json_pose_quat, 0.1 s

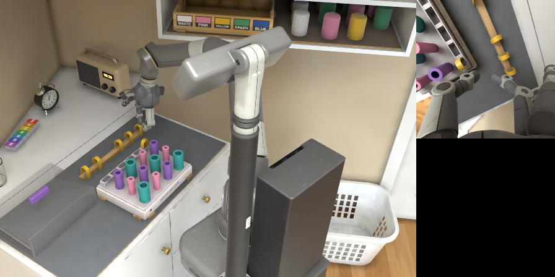R 690 -101 934, 10 14 -98, 96 -27 6, 24, tips 0 -24 176, 30 121 160, 0 23 178, -30 121 160. Base. Camera -505 680 1986, 57 -53 -62, -68 -74 1
{"arm": {"position": [0.690, -0.101, 0.934], "rotation": [0.025, -0.793, -0.604, -0.083], "gripper": 0.024, "thumb": [0.000, -0.024, 0.176], "index": [0.030, 0.121, 0.160], "middle": [0.000, 0.023, 0.178], "ring": [-0.030, 0.121, 0.160]}, "base": [0.000, 0.000, 0.000]}

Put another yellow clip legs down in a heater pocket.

{"arm": {"position": [0.714, -0.111, 0.925], "rotation": [-0.005, -0.880, -0.470, -0.065], "thumb": [0.000, -0.025, 0.176], "index": [0.030, 0.124, 0.157], "ring": [-0.030, 0.124, 0.158]}}
